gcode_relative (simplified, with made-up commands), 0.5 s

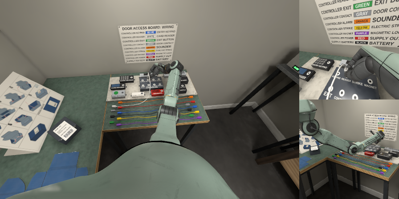R 798 186 942, -22 62 -75, 95 33 -1, 0, tips 19 43 149, 21 70 151, 8 54 75, -13 51 67. Base. Head 14 53. Camera 102 17 1568, 58 14 -80, 23 -97 0

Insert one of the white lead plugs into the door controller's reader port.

G91 G1 X-1.2 Y0.7 Z-13.2 A-1.9 B1.0 C0.0 S0.0
M100 (thumb) 1.1 7.3 -4.1
M100 (index) 1.9 -8.5 -5.2
M100 (ring) 0.0 1.0 0.1
